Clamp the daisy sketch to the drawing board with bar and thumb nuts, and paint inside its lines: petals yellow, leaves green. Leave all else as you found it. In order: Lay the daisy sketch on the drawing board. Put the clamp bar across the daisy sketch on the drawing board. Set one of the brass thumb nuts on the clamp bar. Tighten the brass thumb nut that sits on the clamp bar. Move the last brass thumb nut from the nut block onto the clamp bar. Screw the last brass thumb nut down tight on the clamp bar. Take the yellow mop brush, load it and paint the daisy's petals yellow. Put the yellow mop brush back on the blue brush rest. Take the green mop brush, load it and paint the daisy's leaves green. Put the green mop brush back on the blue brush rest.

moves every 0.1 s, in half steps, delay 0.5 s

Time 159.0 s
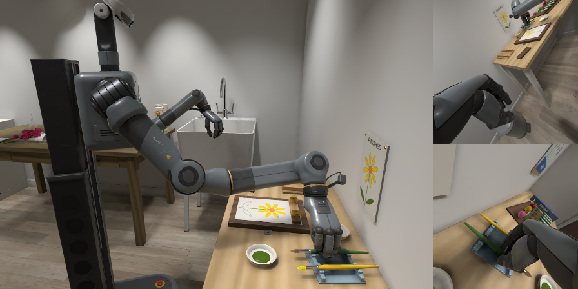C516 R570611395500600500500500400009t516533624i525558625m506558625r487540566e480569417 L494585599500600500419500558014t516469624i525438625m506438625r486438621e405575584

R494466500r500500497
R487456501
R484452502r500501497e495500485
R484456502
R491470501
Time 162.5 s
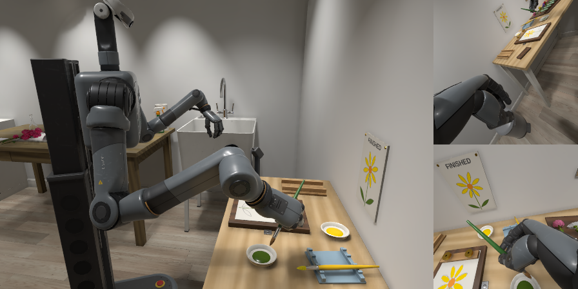C516 R544588401518568571589519459006t517536623i525559624m506558625r487542557e432584402 L494585599500600500419500558014t516469624i525438625m506438625r486438621e405575584

R479496505517474483500
R476500506517474483500
R474508505514478486500
R472520506509486493500
R476522506503494497500
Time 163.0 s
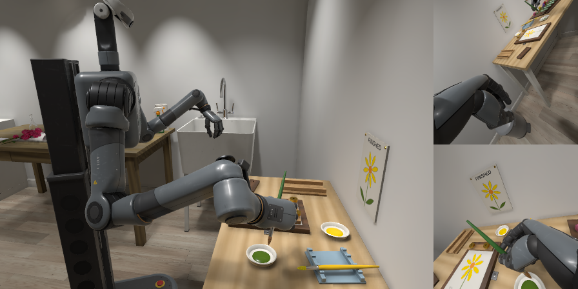C516 R538587403507554584598510485006t517536623i525559624m506558625r487542557e431584401 L494585599500600500419500558014t516469624i525438625m506438625r486438621e405575584

R488512504
hold
hold
hold
R503516499
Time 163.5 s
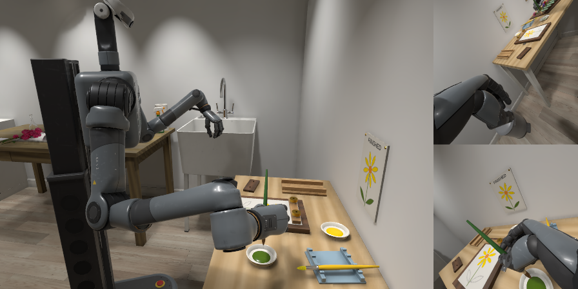C516 R531589404498544590600500502006t517536623i525559624m506558625r487542557e431584402 L495585599500600500419500558014t516469624i525438625m506438625r486438621e405575584

R503530499
R503530499
R502524501
R500518500
R500514500
R500508500
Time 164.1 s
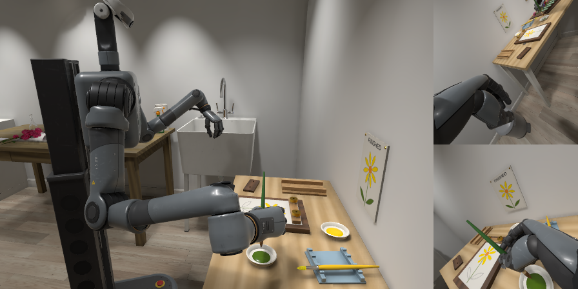C516 R531591405498545590600500502006t517536623i525559624m506558625r487542557e430584403 L494585599500600500419500558014t516469624i525438625m506438625r486438621e405575584

Rt501515495i499491497r500501500
hold
hold
hold
hold
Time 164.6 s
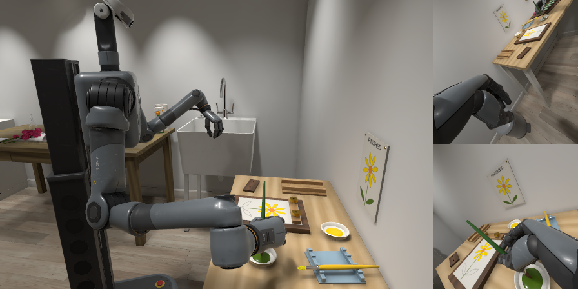C516 R531598405498544590600500502006t517536623i525559624m506557625r487542557e430585403 L494585599500600500419500558014t516469624i525438625m506438625r486438621e405575584

R499476508
R495450519498498499500
R491440540494490498500
R487440557489482496500
R486454565485476494500
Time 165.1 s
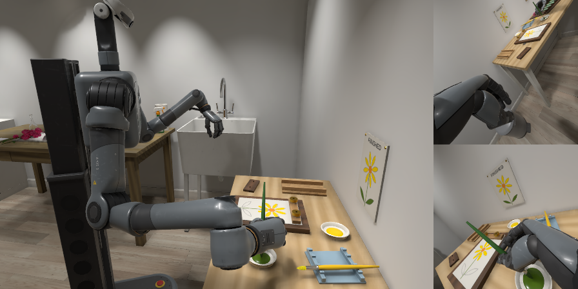C516 R531598404498545590600500502006t517535623i525559624m506557624r486543557e430585403 L494585599500600500419500558014t516469624i525438625m506438625r486438621e405575584

R487470568481472493500
R487482568481470493500
R487488568481470493500
R487496568481470493500
R487500568481470493500
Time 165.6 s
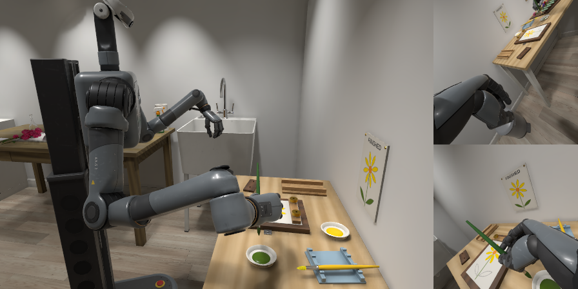C516 R528584416489552585599498514006t517535623i525559624m506557625r486543557e429584402 L494585599500600500419500558014t516469624i525438625m506438625r486438621e405575584

R487504568481470493500
R484510569481470493500e523498502
R485520567484472492500e519502507
R486528563485478494500e512502507
R488534553489484496500
